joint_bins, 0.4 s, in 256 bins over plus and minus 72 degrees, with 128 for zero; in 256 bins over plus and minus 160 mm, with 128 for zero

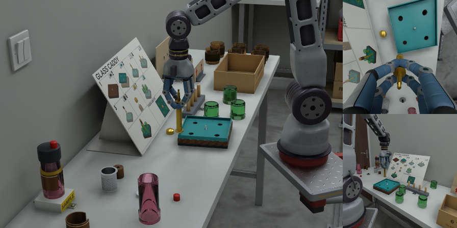R joints 16 4 118 1 58 -157, 708 -113 979, 1 1 -100, -77 64 0, 0, tips 19 -6 146, 18 5 146, -18 5 146, -18 -6 146. Torso joints 291. Base. Camera 1241 1463 1672, -28 -87 -40, -95 31 -2

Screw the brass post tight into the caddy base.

144 112 142 128 130 112 0 128 128 128 128 128 128 128 128 128 128 128 128 128 128 128 128
